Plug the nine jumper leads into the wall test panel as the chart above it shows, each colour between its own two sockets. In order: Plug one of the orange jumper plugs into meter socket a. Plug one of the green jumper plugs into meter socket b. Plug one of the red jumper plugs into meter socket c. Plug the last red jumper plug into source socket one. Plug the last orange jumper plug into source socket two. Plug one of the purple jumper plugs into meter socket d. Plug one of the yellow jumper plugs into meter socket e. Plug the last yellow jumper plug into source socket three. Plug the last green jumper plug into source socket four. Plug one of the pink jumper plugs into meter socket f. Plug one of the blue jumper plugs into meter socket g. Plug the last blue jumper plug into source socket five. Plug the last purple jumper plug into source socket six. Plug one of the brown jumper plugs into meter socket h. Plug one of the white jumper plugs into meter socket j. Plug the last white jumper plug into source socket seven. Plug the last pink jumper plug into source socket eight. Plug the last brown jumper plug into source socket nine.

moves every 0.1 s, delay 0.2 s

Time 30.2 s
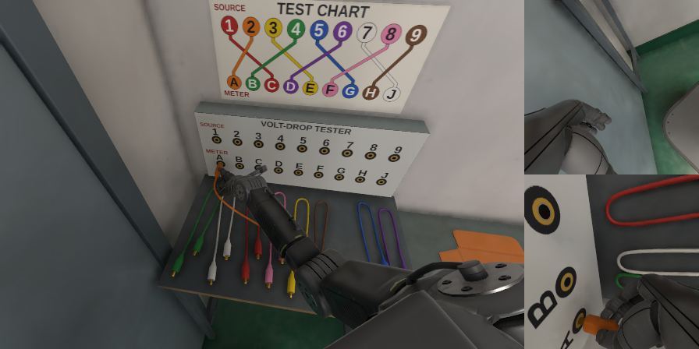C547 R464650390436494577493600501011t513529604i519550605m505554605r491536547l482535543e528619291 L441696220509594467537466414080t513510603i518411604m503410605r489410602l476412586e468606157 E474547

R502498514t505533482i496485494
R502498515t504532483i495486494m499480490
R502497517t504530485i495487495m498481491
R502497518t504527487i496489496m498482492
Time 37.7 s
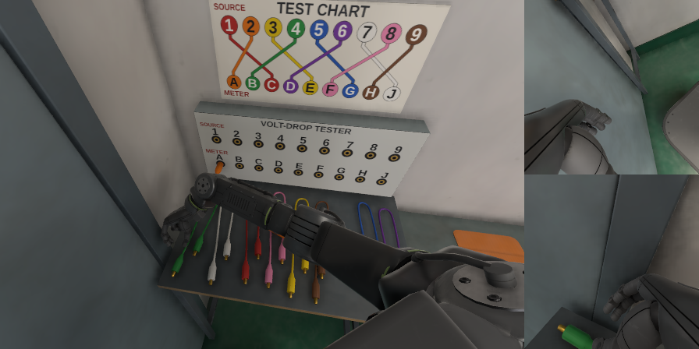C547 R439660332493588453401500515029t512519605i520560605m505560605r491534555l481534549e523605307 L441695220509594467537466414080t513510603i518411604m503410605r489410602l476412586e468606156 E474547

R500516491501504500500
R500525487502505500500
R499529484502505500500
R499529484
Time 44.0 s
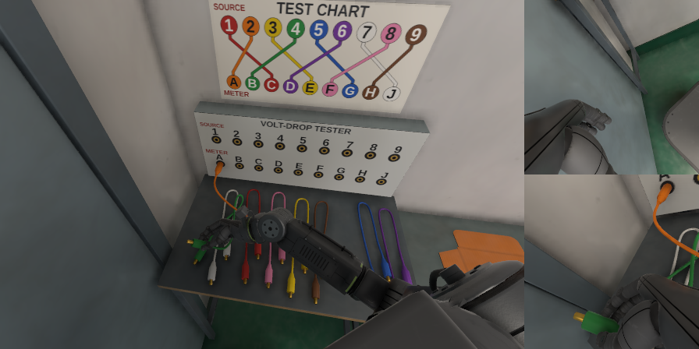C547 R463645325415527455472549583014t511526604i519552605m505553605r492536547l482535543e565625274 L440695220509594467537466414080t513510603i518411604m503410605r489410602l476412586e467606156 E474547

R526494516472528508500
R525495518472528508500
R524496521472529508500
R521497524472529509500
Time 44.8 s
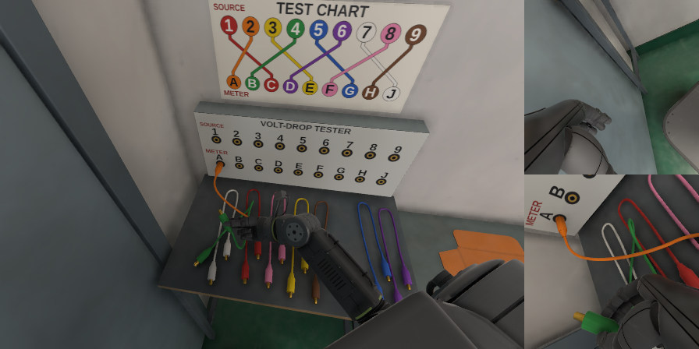C547 R478642339400497507501588547014t511526604i519552605m505553605r492536547l482535543e560628260 L440695220509594467537466414080t513510603i518411604m503410605r489410602l476412586e467606157 E474547

R501506548475531510500e484500526
R497508552476531511500e475500528
R495510554478531512500e463500526
R495511554481529512500e457499524
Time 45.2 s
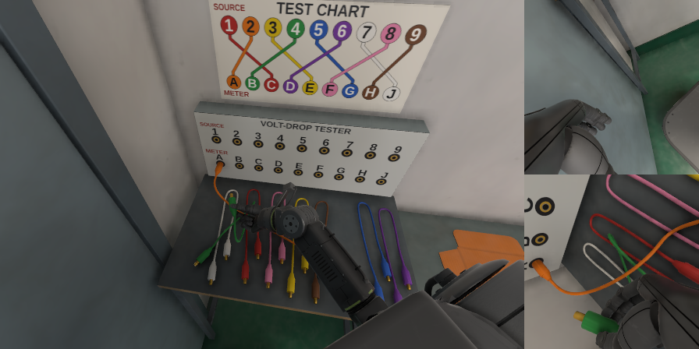C547 R480643353408494539502598521014t512526604i519552605m505553605r492536547l482535543e556628267 L440695220509594467537466414080t513510603i518411604m503410605r489410602l476412586e467606157 E474547

R495513551484525510500
R497513547489517507500
R498512541
R500509528
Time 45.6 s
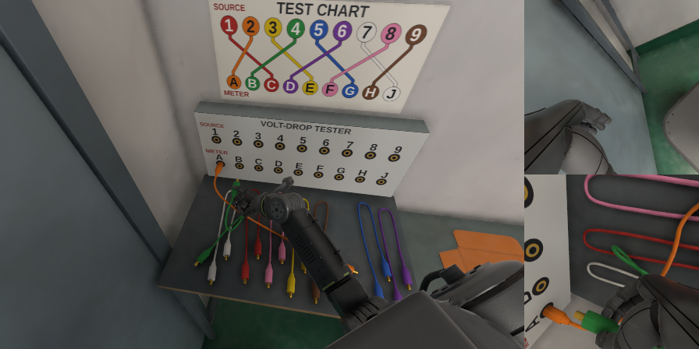C547 R479646370424494565493600502014t512526604i519552605m505553605r492536547l482535543e544627275 L440695220509594467537466414080t513510603i518411604m503410605r489410602l476412586e468606156 E474547

R501505516499502500500
R501502506
Rt504522492i499490497m500489495
Rt504517494i499493498m500491496l500501500
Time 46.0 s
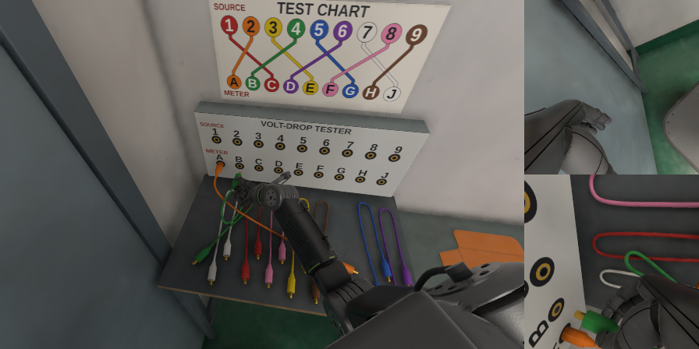C547 R479649379428494570491600498014t512526604i519552605m505553605r492536547l482535543e541626280 L440695220509594466537466414080t513510603i518411604m503410605r489410602l476412586e468606156 E474547

hold
Rt502518494i499492497
hold
hold
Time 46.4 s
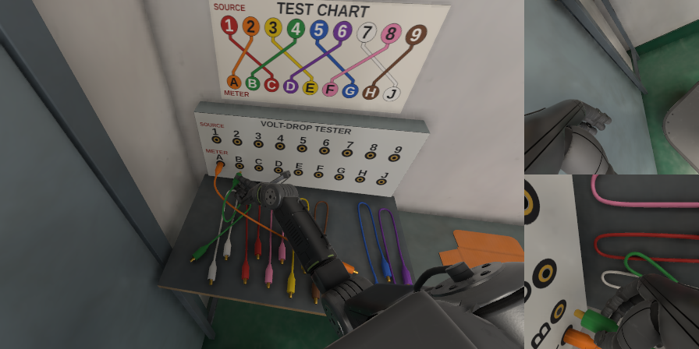C547 R479649380429495570491600498014t514526604i520553605m506553605r492536547l482535543e541626280 L440695220509594467537466414080t513510603i518411604m503410605r489410602l476412586e468606156 E474547

R499500499
hold
hold
hold
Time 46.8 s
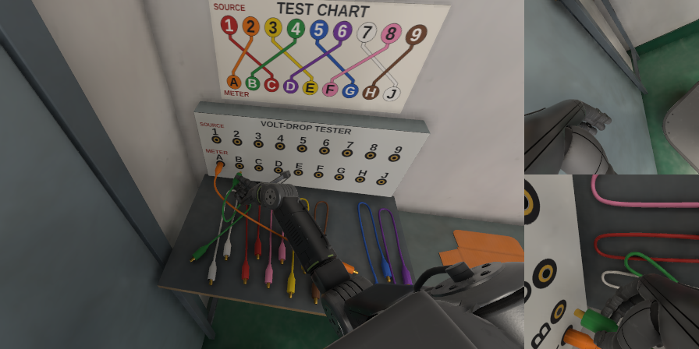C547 R479650380429495570491600498014t514526604i520553605m506552605r492536547l482536543e540626280 L440695220509594467537466414080t513510603i518411604m503410605r489410602l476412586e467606156 E474547

hold
R500499501501497500500t500518494
R500499503503494500500
R501500505505492499500e515495514
R501500506505491499500e518493517
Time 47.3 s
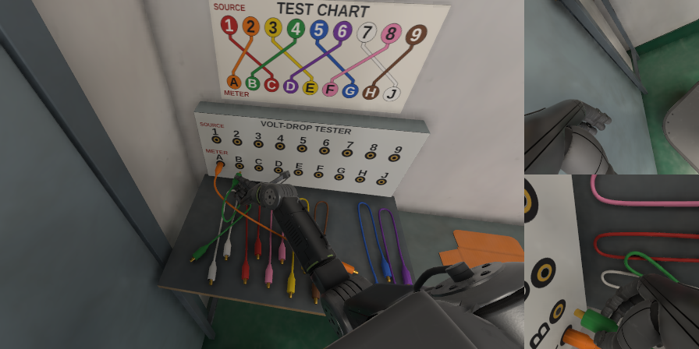C547 R478650380428495569491600499014t513526604i520552605m506553605r492536547l482536543e541625281 L440695220509594467537466414080t513510603i518411604m503410605r489410602l476412586e468606156 E474547

R502500507505492499500
R502500505504493499500
R502500503503495500500
hold
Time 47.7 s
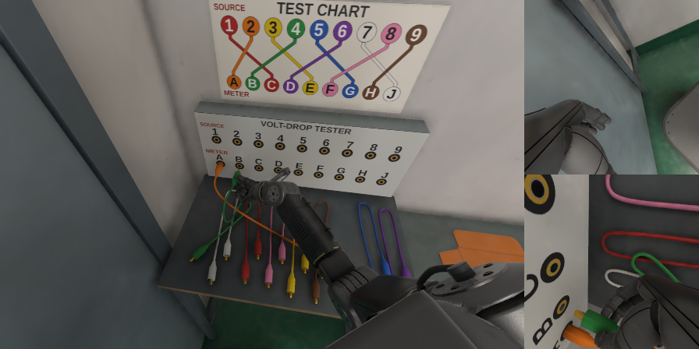C547 R478650381422492562492600503015t513525604i520552605m506553605r492536547l482536543e545623286 L440695220509594467537466414080t513510603i518411604m503410605r489410602l476412586e467606156 E474547

hold
hold
hold
hold
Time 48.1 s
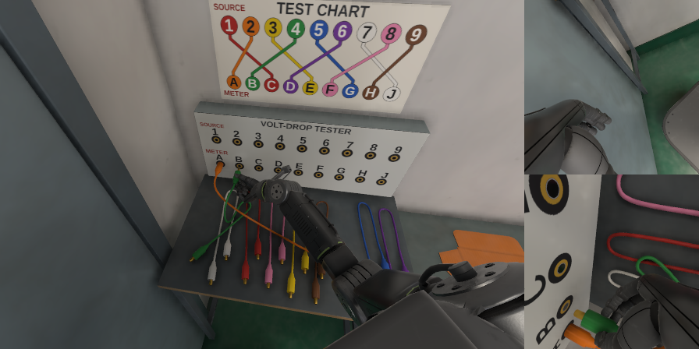C547 R479650382420491559492600505015t513525604i520552605m506553605r492536547l482536543e546623287 L440695220509594467537466414080t513510603i518411604m503410605r489410602l476412586e467606156 E474547

R500499500
R500499503499499500500
R501499507498498500500
R502500508
R502499509
R502499508
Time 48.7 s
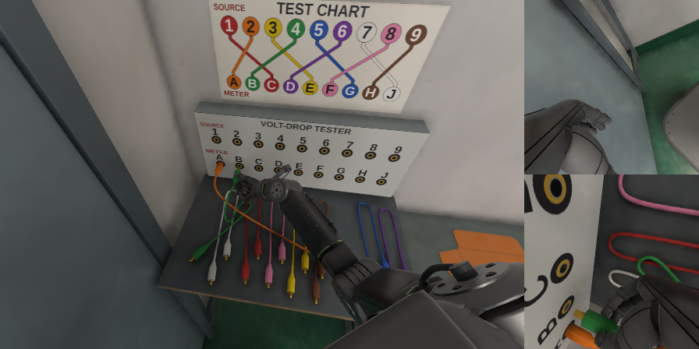C547 R479650383419491558492600503015t513525604i520552605m506553605r492536547l482536543e546622289 L440695220509594467537466414080t513510603i518411604m503410605r489410602l476412586e467606156 E474547

R501499507
R501499507
R501499507
hold
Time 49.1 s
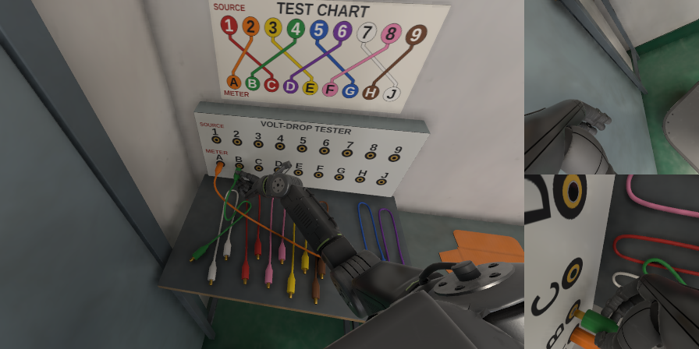C547 R479650386419492558492600503015t513525604i520552605m506553605r492536547l482536543e546621291 L440695220509594467537466414080t513510603i518411604m503410605r489410602l476412586e467606156 E474547

hold
Rt502521492i498492497m499490495
Rt503523491i498490497m499489495
R501499501t503526489i498489496m499488494
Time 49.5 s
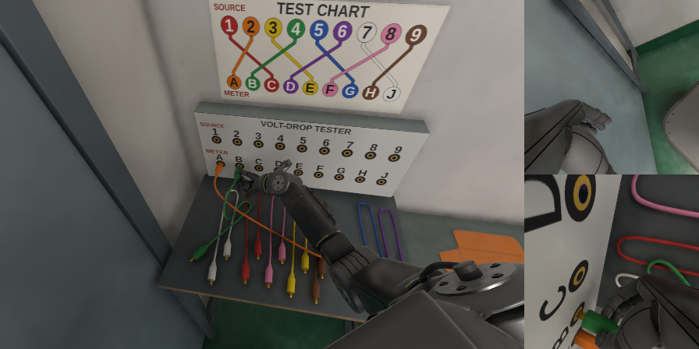C547 R479650387419492558492600503014t512525604i520552604m506553605r492536547l482536543e545620293 L440696220509594467537466414080t513510603i518411604m503410605r489410602l476412586e468606157 E474547

hold
R501499501500501500500t504529486i498487495m500486493
R500499502500504500500t506535481i498483493m500482491
R500499503500507500500t506536480i498482493m499482490
